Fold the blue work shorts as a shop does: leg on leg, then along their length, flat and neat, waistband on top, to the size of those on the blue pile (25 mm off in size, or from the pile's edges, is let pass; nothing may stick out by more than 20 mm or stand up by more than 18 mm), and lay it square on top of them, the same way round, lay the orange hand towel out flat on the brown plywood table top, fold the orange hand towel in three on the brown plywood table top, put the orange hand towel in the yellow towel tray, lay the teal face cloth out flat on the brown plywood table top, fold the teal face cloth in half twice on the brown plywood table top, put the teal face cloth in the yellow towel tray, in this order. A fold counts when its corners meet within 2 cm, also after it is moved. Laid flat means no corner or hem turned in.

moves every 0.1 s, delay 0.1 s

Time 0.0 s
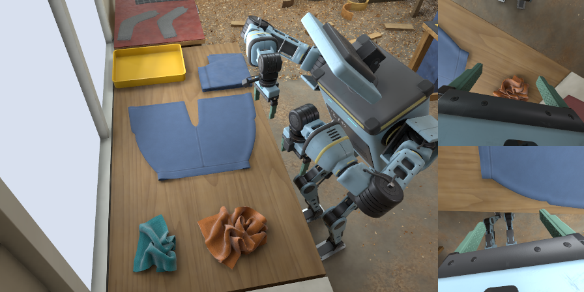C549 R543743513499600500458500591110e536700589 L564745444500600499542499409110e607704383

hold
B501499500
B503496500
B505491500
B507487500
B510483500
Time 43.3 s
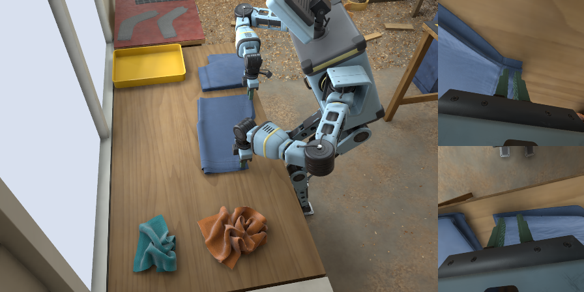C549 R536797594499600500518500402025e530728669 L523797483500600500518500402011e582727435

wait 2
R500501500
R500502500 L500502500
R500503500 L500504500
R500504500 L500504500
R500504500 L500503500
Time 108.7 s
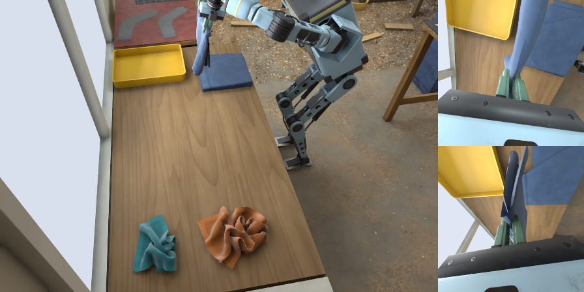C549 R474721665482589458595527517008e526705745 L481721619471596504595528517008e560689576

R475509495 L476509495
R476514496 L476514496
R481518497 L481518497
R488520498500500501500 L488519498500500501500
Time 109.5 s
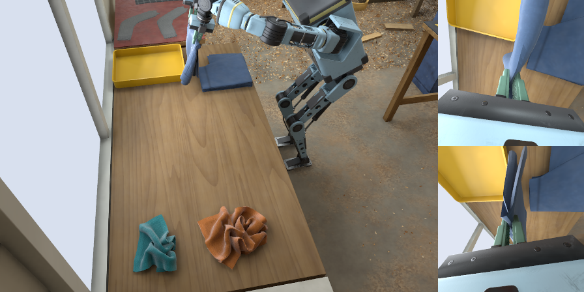C549 R463735663478588458594531516008e524712739 L471736617468595503593532516008e555697581

R515522502499500505500 L514522502499500504500e508503479
R515521503499500504500 L514521503499500504500
R515519503499500504500 L515519503500500505500
R516519503499499504500 L516519503500500505500
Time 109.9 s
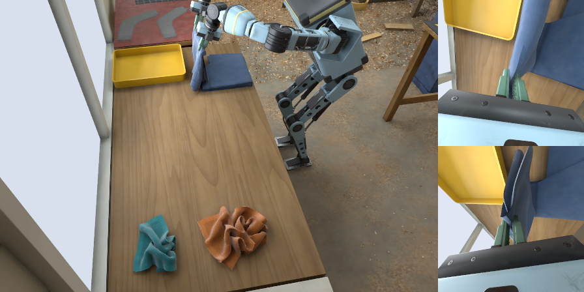C549 R469745664471586457591538515008e525718749 L477746618461592502591538515008e559699571

R518519503499499504500e505507519 L517518503500500504500
R518518504499500504500 L517517503499500504500
R519517504499500505500 L518517503499500504500
R519517504499500505500 L519517503499500504500
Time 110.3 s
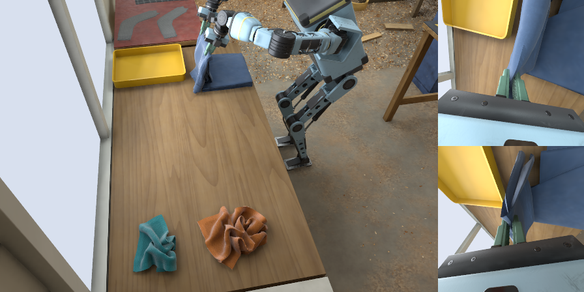C549 R476753665466583456588545515008e527722757 L484754619455589501588545515008e562701564

R519517504500500504500 L519518504500500504500
R519516503499500504500 L518517504500500504500
R519517503499500504500 L518517503499500504500
R518517503499499504500 L519517503499500505500e504502494
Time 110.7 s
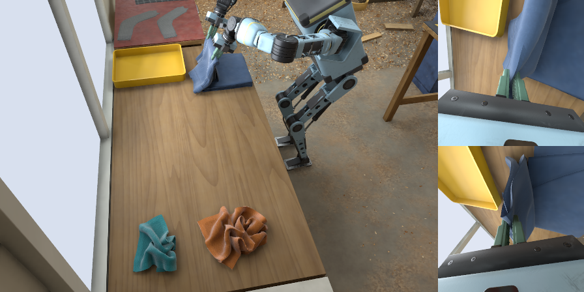C549 R485760667460580455585551514008e529726764 L493761620449586500585550515008e565704559

R518517504500499504500 L518517503499500505500
R519517503499500504500 L518517503499500504500
R519517503499500504500 L518517503499500504500
R519517503499500504500 L519517503500500504500
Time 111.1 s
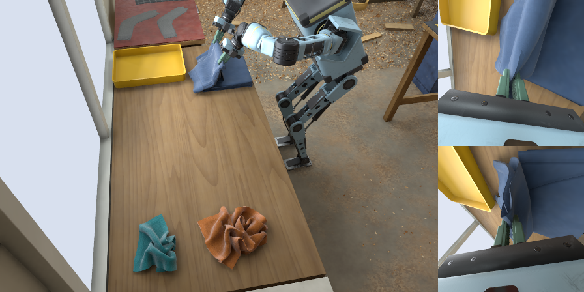C549 R493768668455576454581556514008e532731768 L501769622443582499581556514008e566706556

R519516504500500504500 L519516503500499504500
R519516503500500505500 L519516503499499504500
R519515503499500505500 L519515503499500504500
R520515504499500504500e506510506 L520515504499500504500
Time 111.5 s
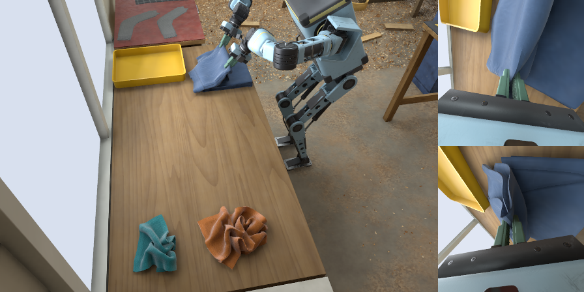C549 R501775670450573453577562514008e534736772 L509776623438578498578562514008e566710555

R521515504499500504500e506509506 L521515504499500504500
R520513504499500504500 L520514504499500504500
R521514504500500503500 L521515503499500503500
R522513504500500503500 L522514504500500503500e496509504
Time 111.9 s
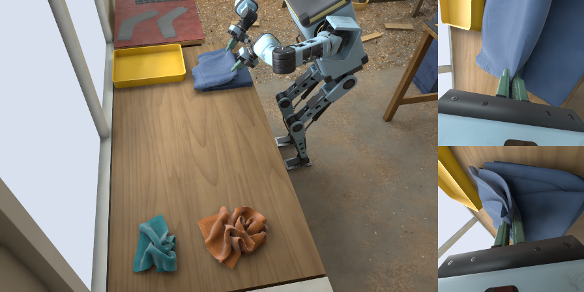C549 R510781671446569453574567513008e537741774 L518782625433575497574566513008e565715555

R523513504499500503500 L522513504500500503500e496510504
R521511504499500503500 L521511504499500503500e495513506
R517509503500500502500 L518509503499500503500e495511506
R513507502500500502500 L513507503e497510503
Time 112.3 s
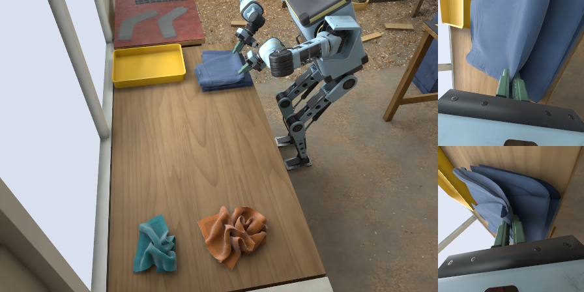C549 R519787673443566452571570512008e540747776 L527787627430571497571570512008e563720556

R507503501 L507503501e499505502
hold
R501500500
hold
hold
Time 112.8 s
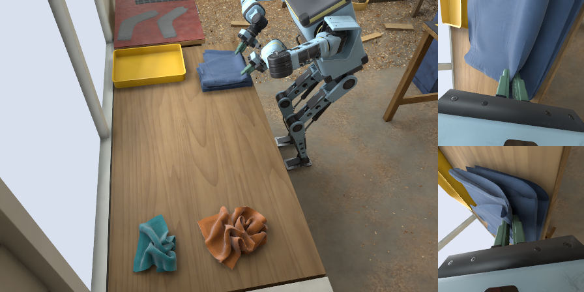C549 R522788673442566452570571512008e541749776 L530789627429571497570570512008e563722557

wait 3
R498498500500500500507 L498499500500500501507
R496496500500500500522 L496497500500500501522
R495495499 L495495499
R495494499499500500516 L494495499500500500516
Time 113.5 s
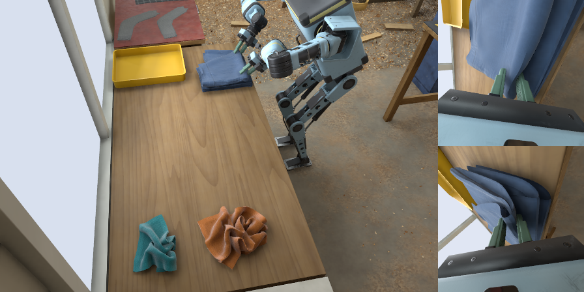C549 R521787673442566452570571512029e541749776 L529788627429570497569571512029e563722557

R495495499 L494495499
R495495499500500500516 L495495499500500500516
R494495499 L495495499
R495495499 L495496499
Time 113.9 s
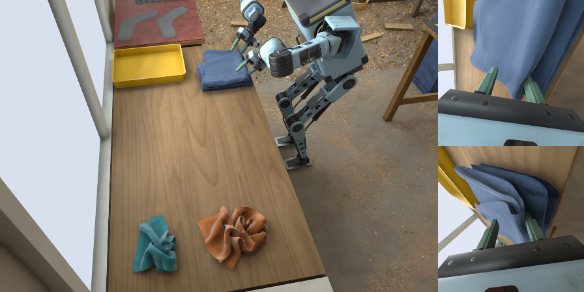C549 R519785673442565452570571512059e540747776 L527786627429570496569571512059e563720557

R497497500 L497497499
hold
hold
hold
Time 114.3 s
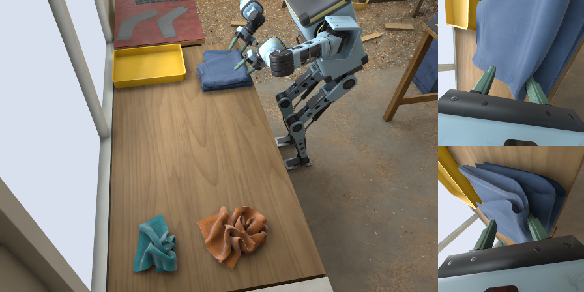C549 R517784673442565452570571512060e540746776 L525785626429570497569571512060e564719556

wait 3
R501500500501500497507 L501500500500500497507
R503500500501500493521 L502499501501500493520
R504499500502500489500 L504499501501500489500
R506499501503500487530 L506499501502500487513e504488496
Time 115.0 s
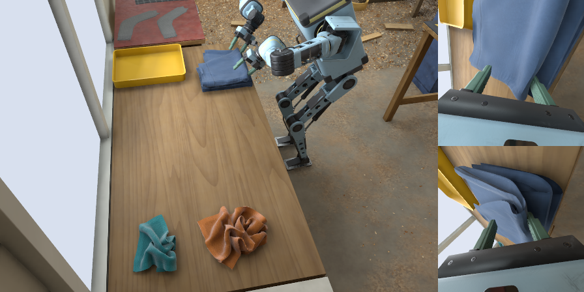C549 R518784673447570453575565513060e539745775 L526785626434575497574566513080e564718556

R508501501503500486500 L508500501503500486500e504487497
R509502501503500485537e495490498 L509502501503500485507
R511503501503500485500e496491498 L511504501502500485500
R510502501502500486514e498492498 L510502502503500486503
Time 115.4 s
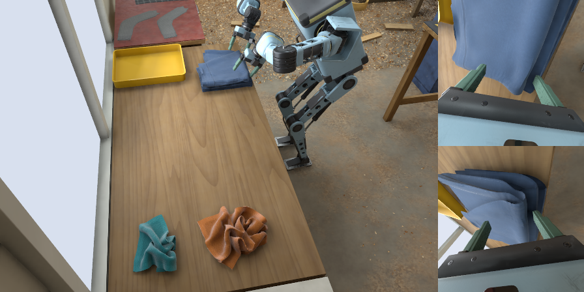C549 R522784673463582456587547515094e537741774 L530785627452588500587548515097e566714554

R508504501502500487500 L508503502503500487500
R504500501502500489500 L505500501502501489500
R502495501502500491500 L503495500501501491500
R502490501501500493500 L501490500501500493500
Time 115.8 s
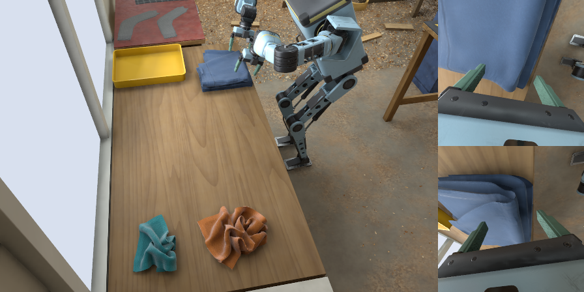C549 R525784674479588458594530516101e536738774 L533785627469595503594531516100e566712554

R501485500501500494500 L501485500501500494500
R500481500501500494500 L501480500501500494500
R499476500501500494500 L500475500501500494500
R498474500501500494500 L499474500501500493500
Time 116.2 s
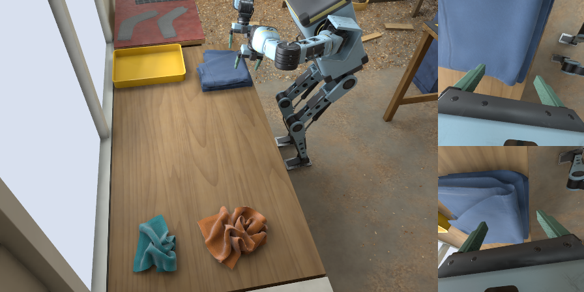C549 R525777674487591460596521516101e535735773 L533778627478597505596521516100e568709553

R499477500501499495500 L498477500501500495500
R499482499501500496500 L498483500501500497500
R499491500501500498500 L500491500500500498500
L500497500
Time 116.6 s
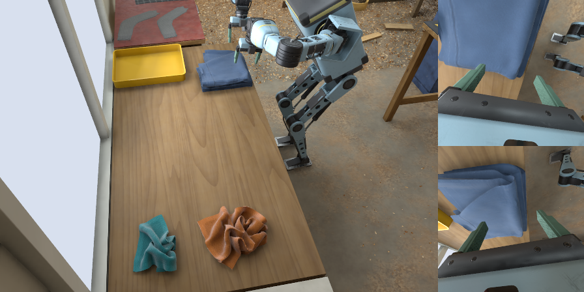C549 R525768673494592461598514517101e534730771 L533769627484599506598515516100e569705553

hold
R500500500
hold
R500500499501497501500 L499501499
R500501499502493501496 L498501498
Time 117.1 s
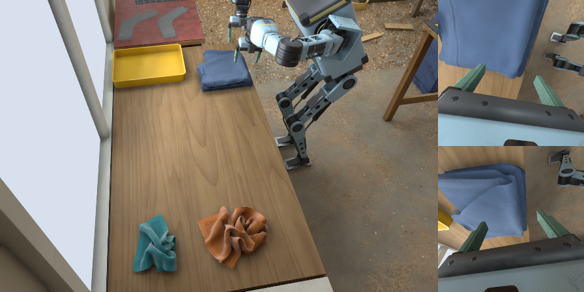C549 R525768674494592461598514517101e533729771 L533769627485599506598514516100e569704553

R500502498502489502500e497496495 L497502498500499499500
R500502497503486503495 L496502497500499498500
R499502497503485503500 L496502497499500498500
R499502497503485502500 L496501497499500499497
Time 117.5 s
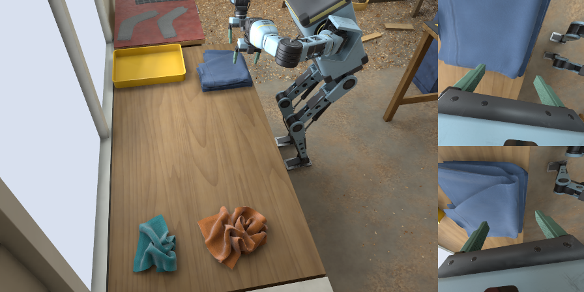C549 R525769673497593464593516532095e532728769 L532770627486599505598513517100e568705553

R500502497504485502500 L496502497499500498500
R500502497504484503495 L496502497
R499502497504484503500 L496502497500500499500
R499502498504485503500 L496502497500500499500
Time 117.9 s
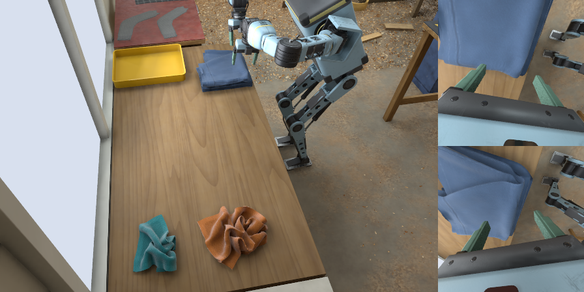C549 R525769671502595469583516554090e530728765 L530770625489599504598510517097e568706554

R499502497503485503500 L496502497499500498500e499499501
R499502497503485503496 L496502497e499497502
R499502497504485503500 L496502497499500499500
R500502498504485502500 L496502497500499498497
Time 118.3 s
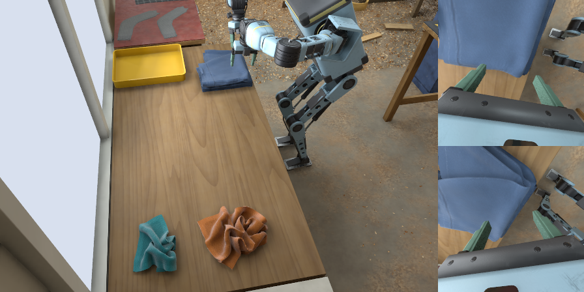C549 R524770670504597475567516573086e528727760 L528771624491600503598508516097e568706554

R500502498503485502500 L496502497
R499502498503485503496 L496502497499500499500
R499502497504485503500 L496502497499500499500
R499502497504485503500 L496502497499500498500
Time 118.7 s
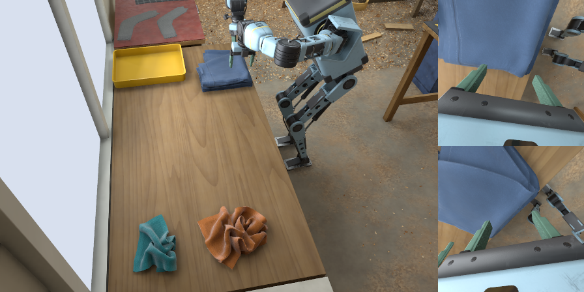C549 R524771669505598481548514587082e527727756 L526772622493600503598506517094e567706555

R498502497504485503500 L496502497
R498502497503485503495 L496502497500500498500
R499502498503485502500 L496502497
R499502498504484502500e497494489 L496502497499500499497
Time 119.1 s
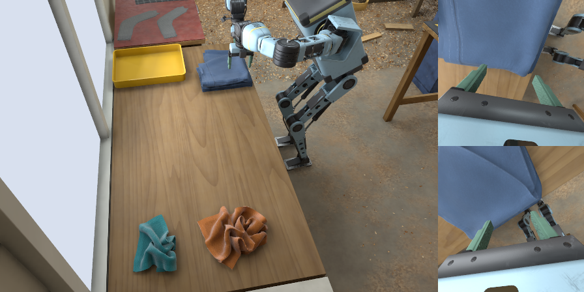C549 R523772668505599488526510596077e525726751 L525773621496600502598504517094e566707555

R498502498504485503500 L496501497499500499500
R498502497503485503496 L496501497499500498500
R499501497503485503500 L496501497
R499501498504485503500 L496502497500500499500
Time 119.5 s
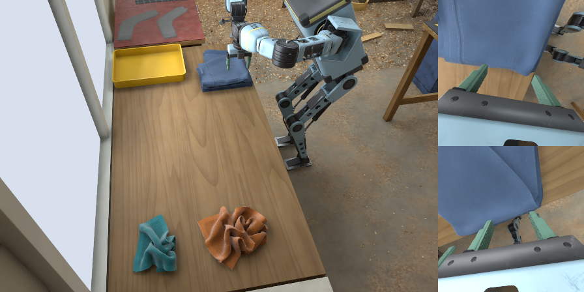C549 R523773667503600495503505600073e524725746 L523774620498600501599502517091e566708556

R499501498503488502500 L497502497500499499500
R499501498502492501500 L498501498
R499501499501496501500 L499501500499500499500
hold
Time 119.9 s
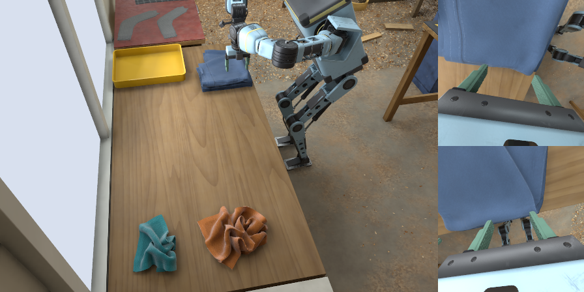C549 R522773666500600500484500599073e523724743 L521774619500600501598500518091e565708556

hold
R500500500500500500500
R500501500
R502505501 L500504501
R504510502 L500509502
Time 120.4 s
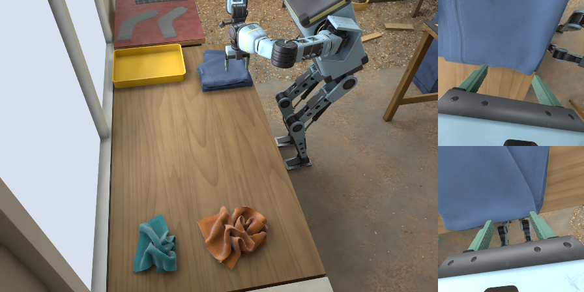C549 R522773666500600500483500599073e523724743 L521774619500600500598500518091e565708557

R505516502 L500514503
R507520502 L500518503501501501500
R508521502 L501520502
R508520502 L503521501e498508501
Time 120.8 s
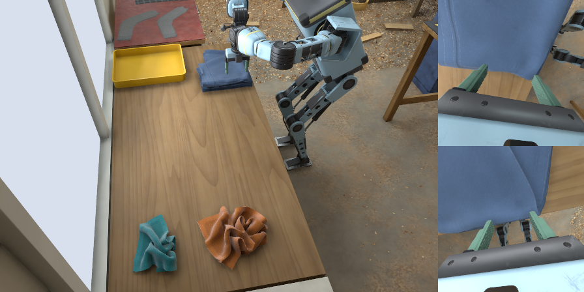C549 R524780667500600500483500599073e523727744 L521780620500600500599500517091e564711557

R508516502 L504517502e498504502
R506512502 L504512502
R503506501 L503506500
R501502500500499499497
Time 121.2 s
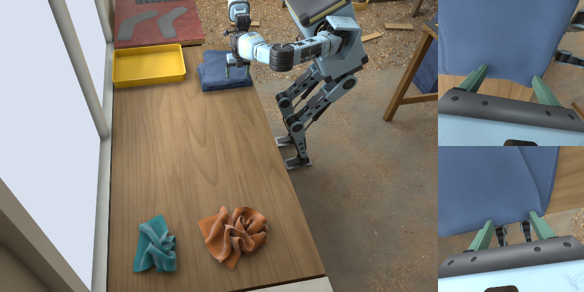C549 R527787668500600500483500599073e524731744 L523787621499600501599501517091e563714557

R500500499500499499496
R500500500500500500500
R500500500500500500503
hold
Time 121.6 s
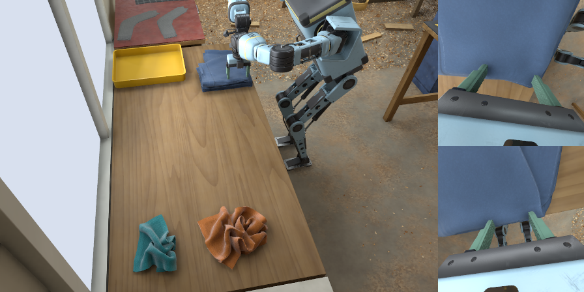C549 R528788667500600500483500598069e524732744 L523788621499600501599500517091e563714557

hold
R500501500 L500501500
R500503500 L500503500
R500505500 L500505500
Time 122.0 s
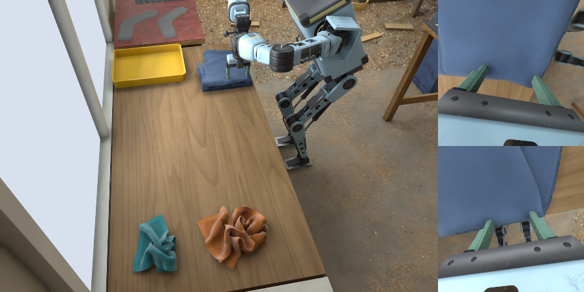C549 R528788667500600500482500598072e524732744 L523788621499600501599500517091e563714557

R500506500 L500506500
R500506500 L499507500
R500506500 L499506500
R500506500 L500505500
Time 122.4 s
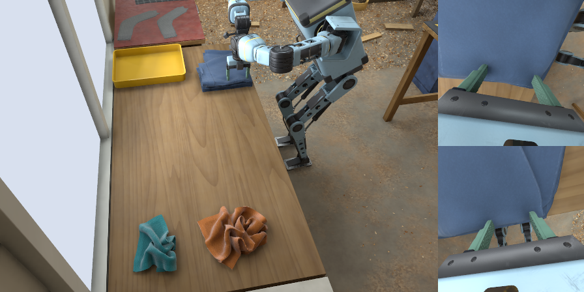C549 R528790667500600500482500598072e524733744 L523790621500600501599500517091e563716557

L500505500
L500505499
R500506500 L500505499
L500506499
hold
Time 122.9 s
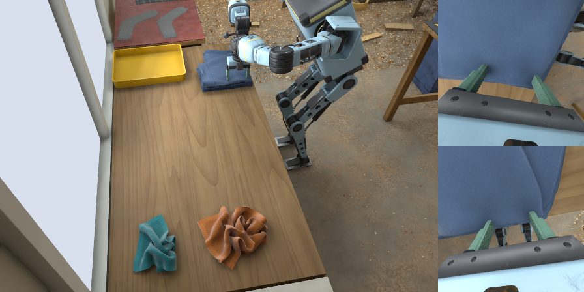C549 R528790667500600500483500598072e524733744 L523791621500600501599500517090e563716557

L500506500
hold
L500506499
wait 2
R499498500 L499497499499500501500
R498489500 L499489498
R497481498 L496480498499500501500
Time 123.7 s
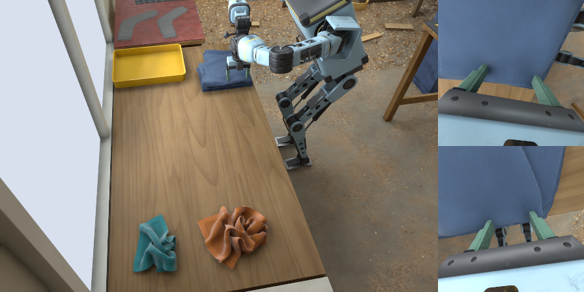C549 R528790667500600500483500598072e524733744 L523790621500600501599500517091e563716558

R498478496500501500495 L493476497499500500490
R500486492 L488484496499500500491
R500495487500500500491 L482493495500500500484
R501500480 L474498493
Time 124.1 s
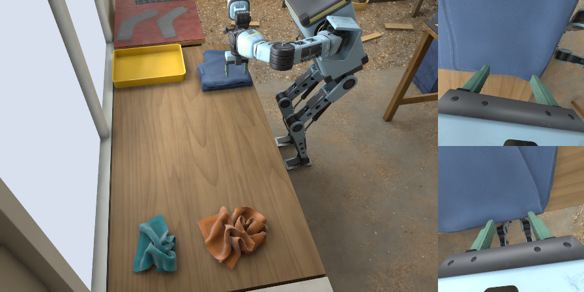C549 R527782666500600500483500599067e523729742 L520782619500600499599500517082e563712558

R503500475500500500494 L468499491500500500492
R504500472 L464499490
R504501471500500500495 L463499490500500501492e490500516
R504501472 L466499491e490501516
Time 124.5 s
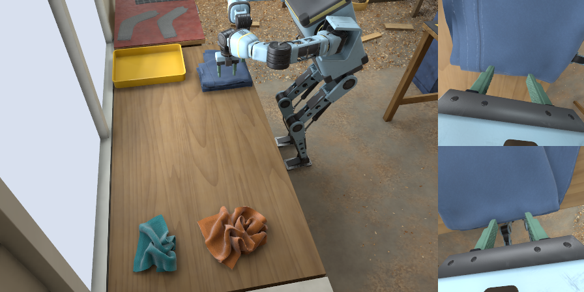C549 R528782655500600500483500599056e523729732 L507782616500600500599500517066e560714562

R504501475 L470500491
R505506482 L477508493
R506511487 L482512494
R507516493 L490517497
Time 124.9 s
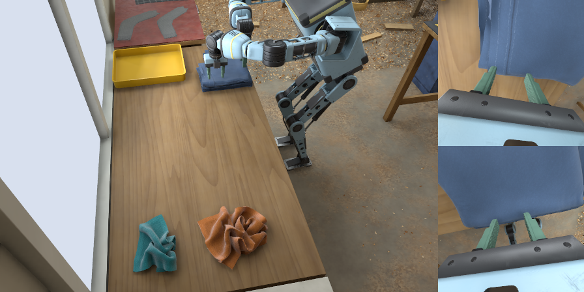C549 R530783645500600500483500599051e523730721 L493782612500600500599500517058e556716569

R506516496 L494517498499500500497
R503510498500500500497 L497511499499500500497
R501504500
hold
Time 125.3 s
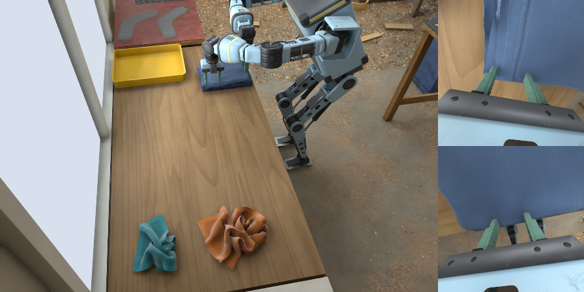C549 R532789642500600500483500599048e524733719 L490789611500600499599500517055e554720571

hold
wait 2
R501502500 L500502500
R501504500 L500505500
R500504500 L500507500
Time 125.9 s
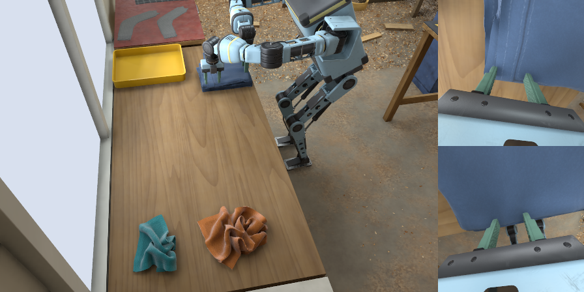C549 R532789643500600500483500599048e524733719 L490789611500600499599501517055e555720571

R500505500 L500507500
L500507500
R501505501 L500507500
L500507500
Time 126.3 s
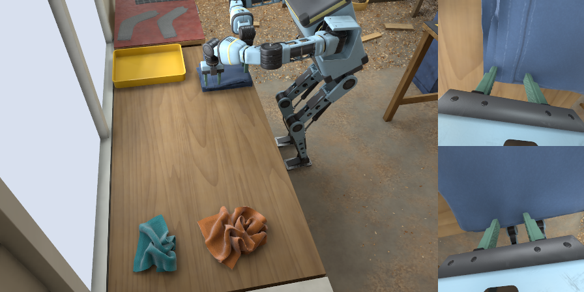C549 R532790642500600500483500599048e524734719 L490792611500600499599501517055e554721571

R501506500
L500506499
L500507499
R501506501
R501507501
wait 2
